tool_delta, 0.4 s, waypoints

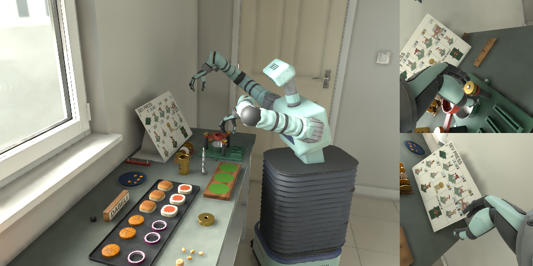R -6 443 1860, 1 100 0, -98 1 -17, 40, tips 13 13 105, 18 66 106, 3 66 105. L 162 628 1659, 0 100 0, 86 0 -50, 41, tips 13 -13 104, 18 -66 106, 3 -66 106. Base. Camera 1531, 0 36 93, 100 -1 0

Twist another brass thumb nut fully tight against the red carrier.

R500500500t500500500i500500500m500499500 L500500501500500500491t500494499i499505499m501503499 B500500500
